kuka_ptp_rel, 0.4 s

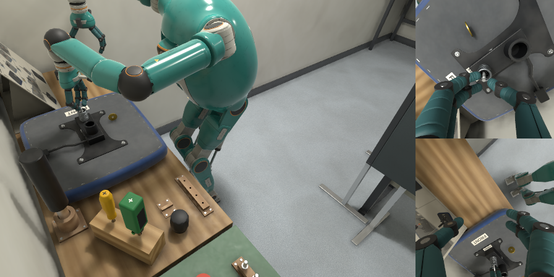R joints 105 74 -64 120 104 -95 -81, 418 -188 990, 0 0 -100, -89 46 0, 75, tips 0 -47 145, 12 46 147, -12 46 146. L joints 98 44 -62 90 -94 97 124, 528 74 914, 1 -1 -100, 54 84 -1, 9, tips 0 13 144, 12 -15 146, -12 -11 145. Torso joints 425. Base. Camera 535 989 1523, -37 -63 -68, -88 48 4

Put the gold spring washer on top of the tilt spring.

R: GRIP(75.3)
L: GRIP(2.9)
L: SET_thumb({thumb_x 0.0, thumb_y -3.0, thumb_z 1.2})
L: SET_index({index_x 0.0, index_y 4.6, index_z 0.4})
L: SET_middle({middle_x 0.0, middle_y 3.8, middle_z 1.2})
